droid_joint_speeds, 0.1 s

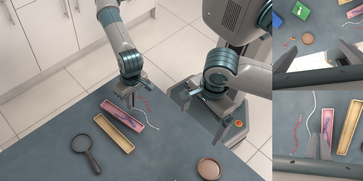R joints 90 9 -95 86 -90 85 -22, 610 48 70, 1 0 -100, 99 16 1, 8. L joints 118 55 -101 107 -71 97 -128, 547 333 276, 0 0 -100, 0 -100 0, 128. Torso joints 646. Camera 938 575 1017, -33 -49 -81, -83 56 0

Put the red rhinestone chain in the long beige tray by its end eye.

[0.01, 0.50, -0.02, 0.74, -0.08, -0.03, 0.97, 0.93, 0.00, 0.01, 0.00, 0.00, 0.00, 0.00, -0.01, 0.00, 0.000]
